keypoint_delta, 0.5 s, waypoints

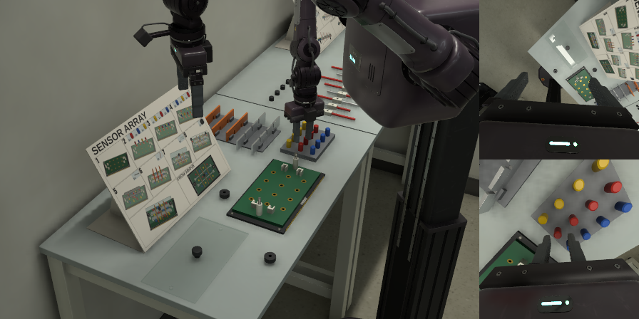R 195 1053 1669, 0 100 0, 91 0 42, 30. L -97 631 1147, 0 100 0, -30 0 95, 110. Base. Camera 1967, 0 56 83, 100 0 0

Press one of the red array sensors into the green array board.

R500525500 L500500500500500500500500500
